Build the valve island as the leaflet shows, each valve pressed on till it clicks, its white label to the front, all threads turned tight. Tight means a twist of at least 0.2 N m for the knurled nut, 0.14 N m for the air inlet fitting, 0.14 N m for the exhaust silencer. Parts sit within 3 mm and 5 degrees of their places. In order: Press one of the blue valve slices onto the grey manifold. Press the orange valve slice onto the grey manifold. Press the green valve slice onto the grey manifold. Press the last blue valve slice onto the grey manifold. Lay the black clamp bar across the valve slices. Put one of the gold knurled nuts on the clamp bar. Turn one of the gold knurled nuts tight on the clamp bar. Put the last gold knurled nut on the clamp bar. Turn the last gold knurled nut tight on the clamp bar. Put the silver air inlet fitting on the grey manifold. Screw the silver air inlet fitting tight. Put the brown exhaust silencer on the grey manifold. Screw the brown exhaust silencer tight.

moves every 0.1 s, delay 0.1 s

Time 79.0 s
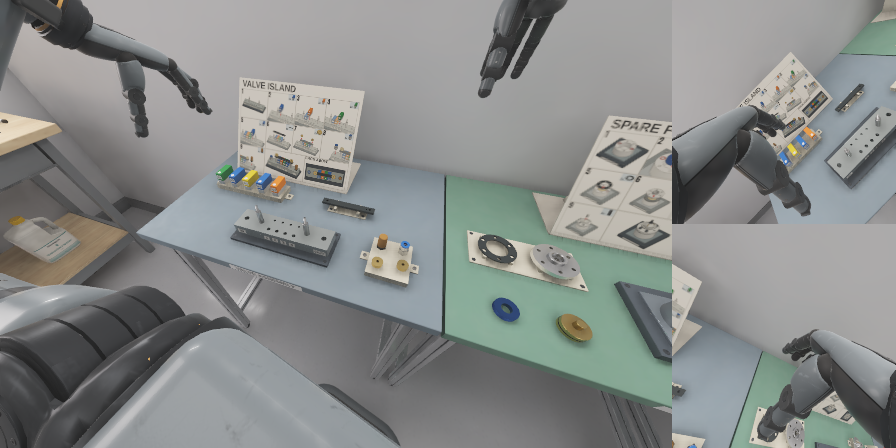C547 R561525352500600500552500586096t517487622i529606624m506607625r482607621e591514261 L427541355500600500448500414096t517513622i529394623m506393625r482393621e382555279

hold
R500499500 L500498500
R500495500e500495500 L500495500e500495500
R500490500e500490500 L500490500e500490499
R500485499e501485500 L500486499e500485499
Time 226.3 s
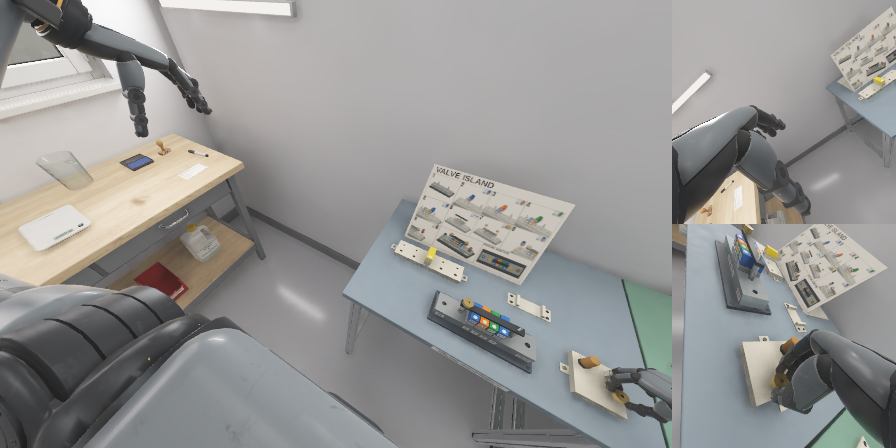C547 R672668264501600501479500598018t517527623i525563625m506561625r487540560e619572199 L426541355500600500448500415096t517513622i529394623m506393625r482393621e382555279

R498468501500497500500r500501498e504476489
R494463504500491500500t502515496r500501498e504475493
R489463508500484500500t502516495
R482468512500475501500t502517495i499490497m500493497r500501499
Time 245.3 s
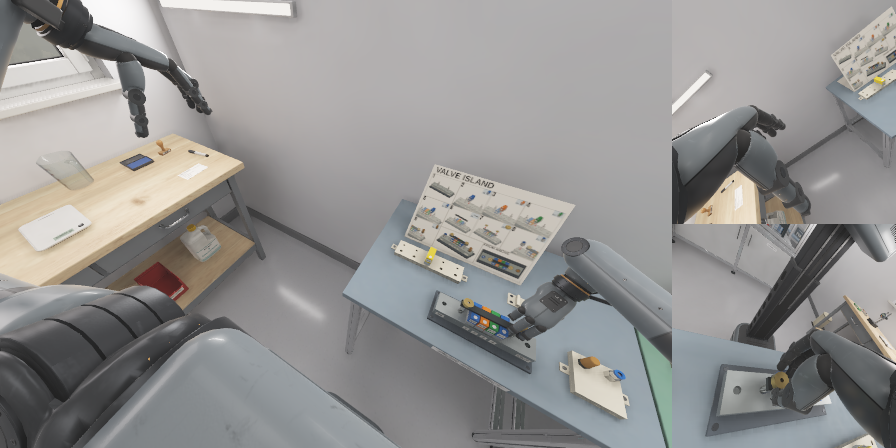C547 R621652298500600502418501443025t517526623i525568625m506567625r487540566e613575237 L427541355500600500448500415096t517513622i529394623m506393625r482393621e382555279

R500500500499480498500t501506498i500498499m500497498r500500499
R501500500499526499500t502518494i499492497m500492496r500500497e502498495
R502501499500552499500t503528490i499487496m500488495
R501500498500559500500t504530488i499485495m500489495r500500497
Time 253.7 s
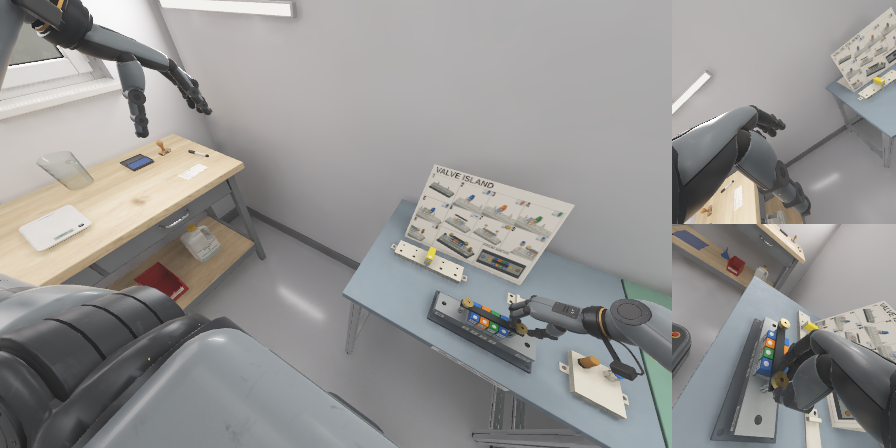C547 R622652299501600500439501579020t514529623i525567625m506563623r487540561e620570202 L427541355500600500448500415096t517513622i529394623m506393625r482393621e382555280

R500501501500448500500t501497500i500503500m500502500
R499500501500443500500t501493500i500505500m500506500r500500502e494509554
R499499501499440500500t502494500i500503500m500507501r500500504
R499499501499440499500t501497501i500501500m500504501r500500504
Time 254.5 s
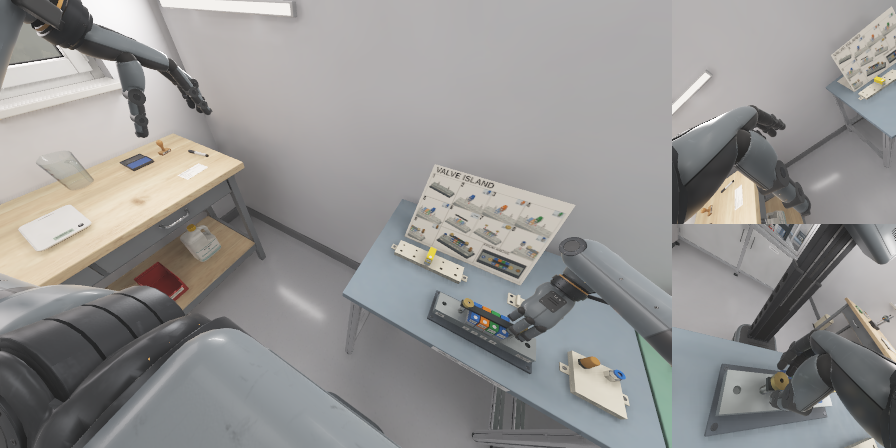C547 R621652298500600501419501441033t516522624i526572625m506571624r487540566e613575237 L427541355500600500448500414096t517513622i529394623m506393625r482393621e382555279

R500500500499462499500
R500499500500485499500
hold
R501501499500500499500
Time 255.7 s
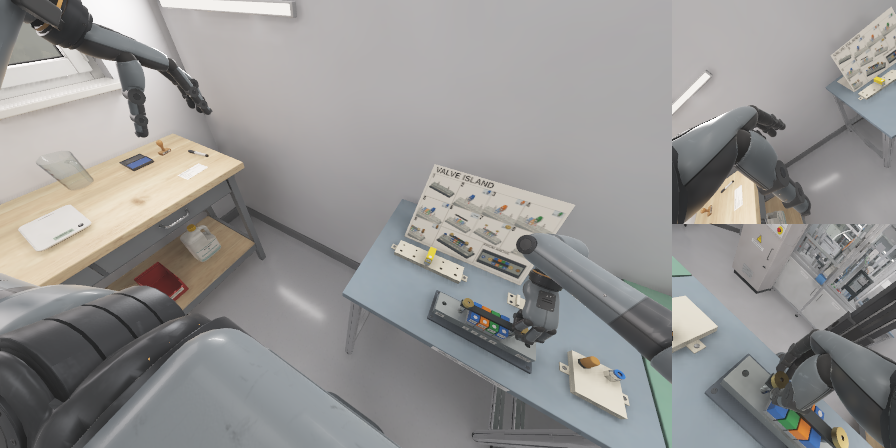C547 R621652299501600500460501408023t517526623i525566625m506565625r487540566e610575242 L426541355500600500448500415096t517513622i529394623m506393625r482393621e382555279

R501500500501557500500t501511497i499492498m500495498r500500498
R501500500501559500500t502516495i499489497m500493497r500500497
R500500500501560501500e516500457
R501499500501560501500t502516495i499488496m500493497r500500497
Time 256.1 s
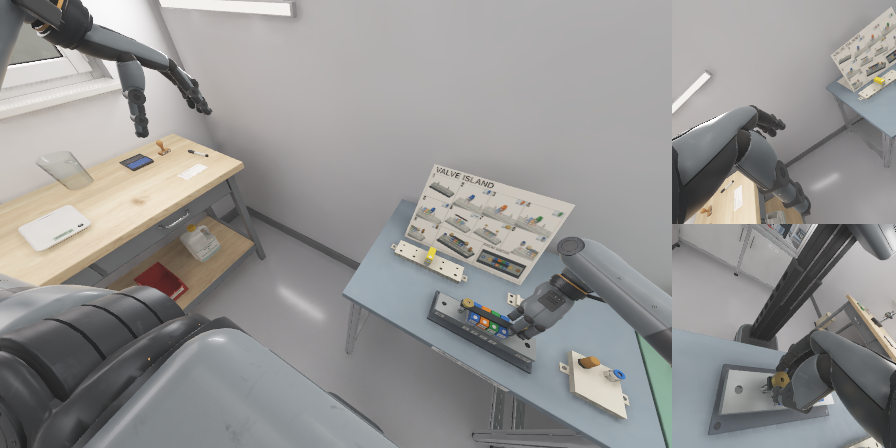C547 R621652298502600500408502461018t517529623i525565625m506563624r487540565e614576234 L426541355500600500448500415096t517513622i529394623m506393625r482393621e382555279

R500499499501559500500t502517495r500500497
R500499499501559500500t501513497i499491497m500494498r500500498
R501499500502556500500t501504499i500497499m500498499r500500501e507485448
R501499500502552500500t501500500i500501500m500501500r500500502
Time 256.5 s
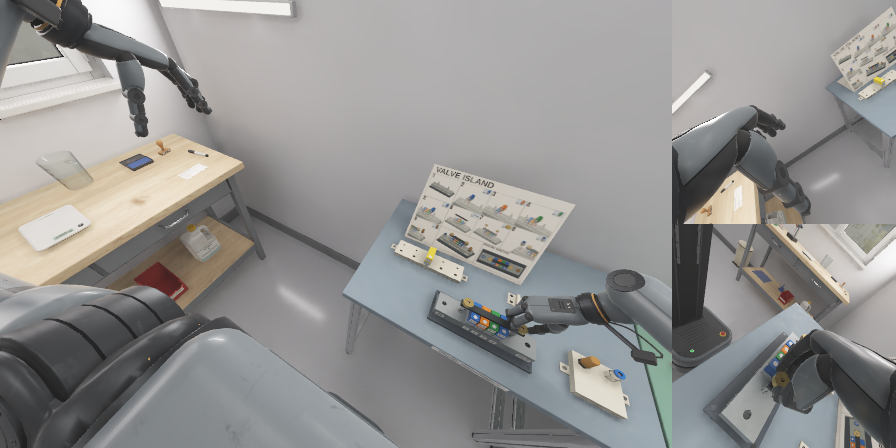C547 R621652298501600499412502547018t516529623i525564625m506562623r487540561e619574211 L426541355500600500448500415096t517513622i529394623m506393625r482393621e382555279

R500499500501521500500t500499500i500501500m500502500
R500499500501480500500t500498500i500501500m500502500
R500501501500454500500t500497500i500502500m500502500
R500501501500444500500t500496500i500504500m500503500e494513549
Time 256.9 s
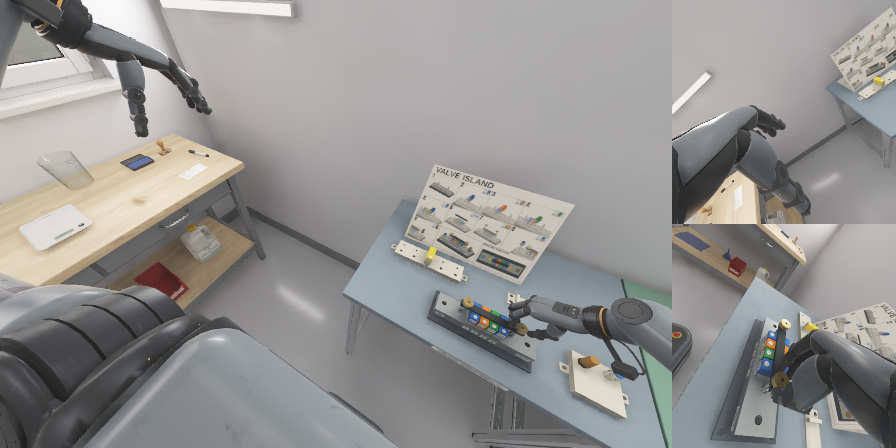C547 R622652299501600500429501570022t517528623i525567625m506565624r487540563e620572205 L427541355500600500448500415096t517513622i529394623m506393625r482393621e382555280

R499500501500440500500i500503500m500503500
R499499500499440500500i500504500m500503500r500500501
R499500500498440499500t500504501i499494500m500496501r500500504e484500554
R499500500499440498500m500496501
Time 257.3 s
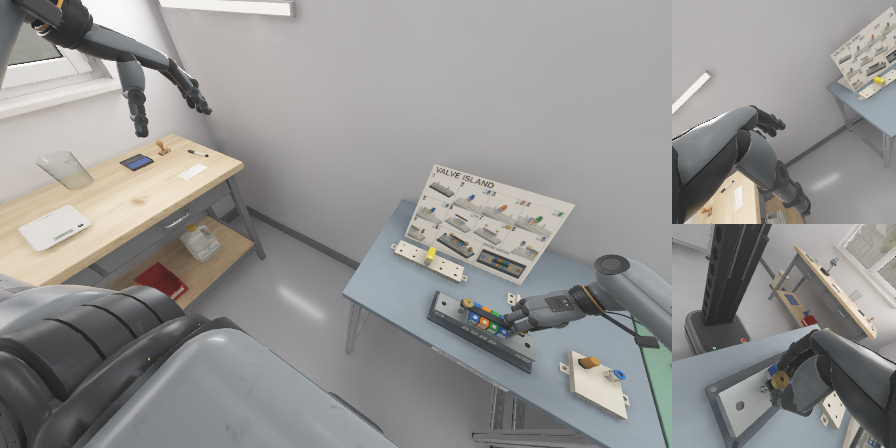C547 R621652298500600501400500493029t517524623i526571625m506569624r487540563e616576226 L426541355500600500448500415096t517513622i529394623m506393625r482393621e382555279

R500499501499440498500t500504500m500496500r500500502
R500500500499440499500t500503499i500497499e489496526
R501500500499462499500t501508498i500495498m500497499r500500498
R501500500499507499500t501512497i499493498m500496498r500500497
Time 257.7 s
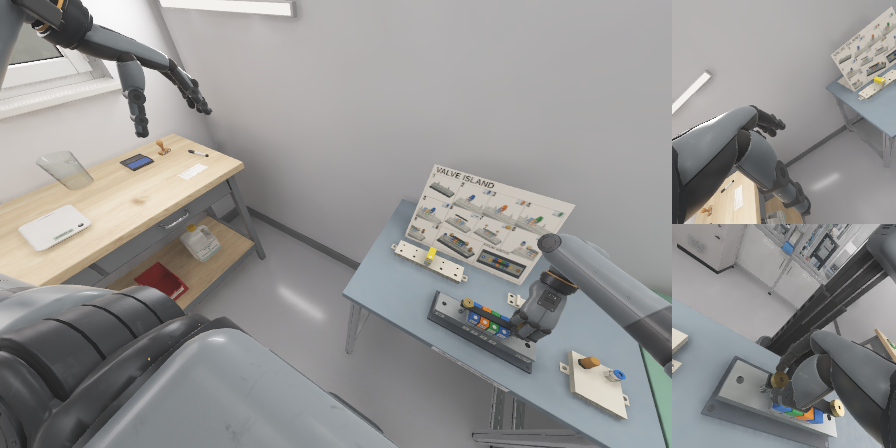C547 R621652298500600501441501419022t517527624i525566625m506564624r487540567e611575241 L426541355500600500448500414096t517513622i529394623m506393625r482393621e382555279

R501500499499543499500t501513497i499492498m500495498r500500497
R501500499500558500500t501510497i499493498m500497498r500500497
R501500499501560500500t502512497i499492498m500496499r500500497e517500463
R501499498501560500500r500500497
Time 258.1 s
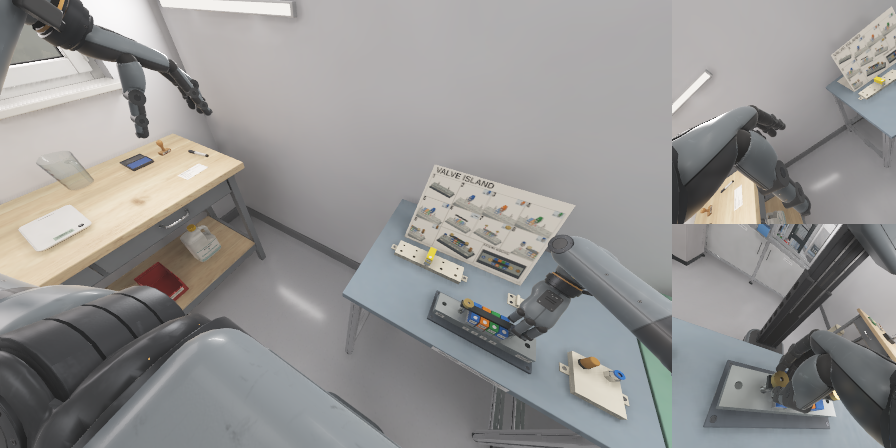C547 R621652299501600500414501450019t516529623i525565625m506563623r487540563e612577236 L426541355500600500448500415096t517513622i529394623m506393625r482393621e382556279

R500499498500560500500t502514497i499491498m500495499r500500497
R500499498500559500500t502513497i499492498r500500497
R500499499501558500500t502507498i500496499m500498499r500500499e509488445
R500500498502555500500t501501500i500500499m500500499r500500502
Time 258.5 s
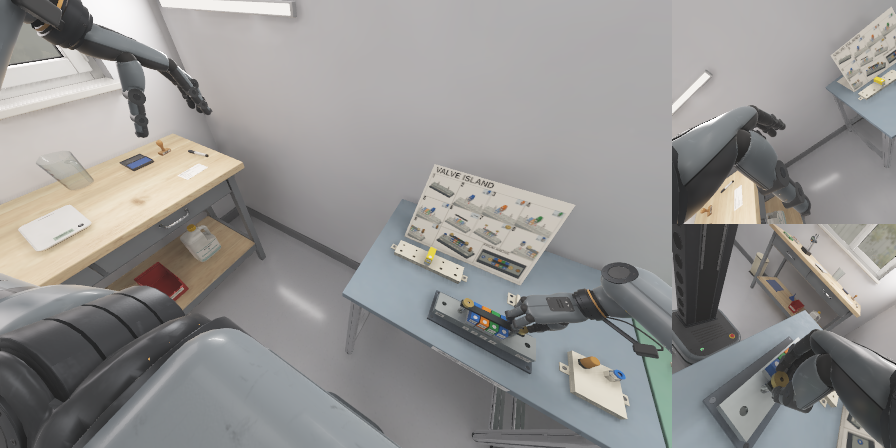C547 R621652298501600499406502535019t516529623i525564625m506563624r487540559e618575215 L426541355500600500448500415096t517513622i529394623m506393625r482393621e382555279

R500500498502543500500t500499500i500501500m500501500
R499499499501505500500t500498500i500501500m500502500
R499500500500468500500t500498500i500502500m500501500
R500501501500449500500t500497500i500502500m500501500e497512544
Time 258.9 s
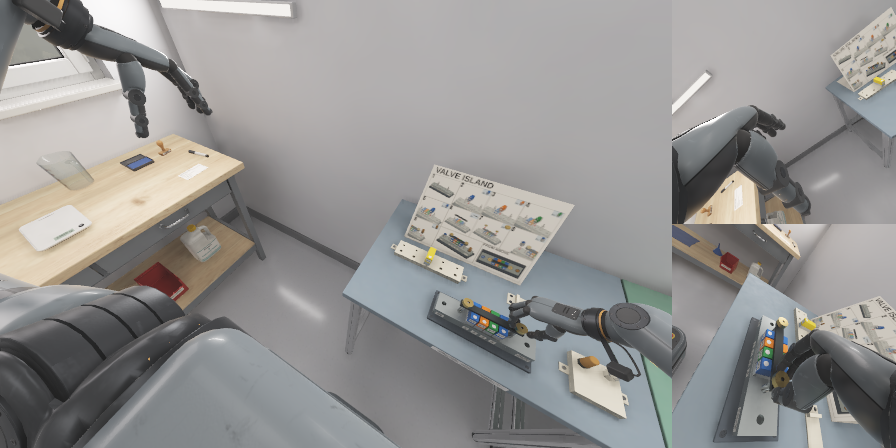C547 R622652299501600500435501576023t516527623i525567625m506566625r487540561e620571203 L427541355500600500448500415096t517513622i529394623m506393625r482393621e382556280

R500501502500442500500t500496500i500505500m500505500r500500502
R499500501499440500500t501497500r500500504
R498500500499440500500t501503500i500497499m500498500r500500505
R499499500499440499500i500497500m500498500
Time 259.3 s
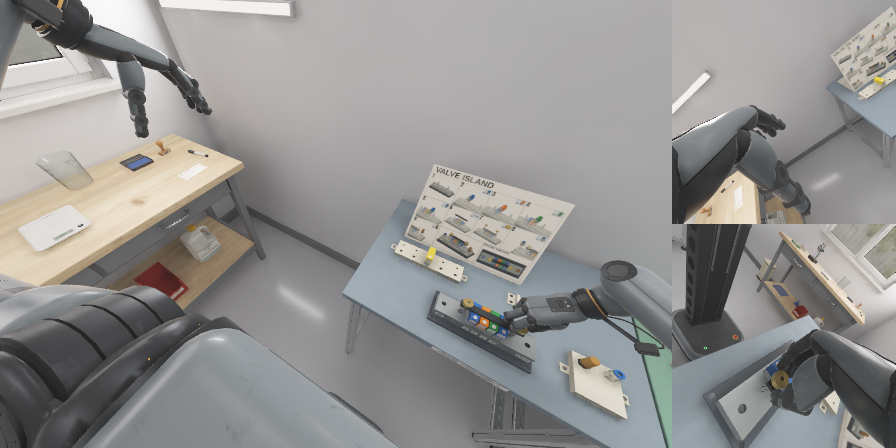C547 R621652298501600501400500506031t516523623i526571625m506570624r487540563e617576222 L426541355500600500448500414096t517513622i529394623m506393625r482393621e382555279

R500499500499440498500t501514497i499492498m500494498r500501500e485496543
R500500500499440498500t500503500i500497500m500497500r500500501
R500500500499443499500t500506499i500497500m500497500r500499500
R499499500499479499500t502520494i499491498m500492498r500500498
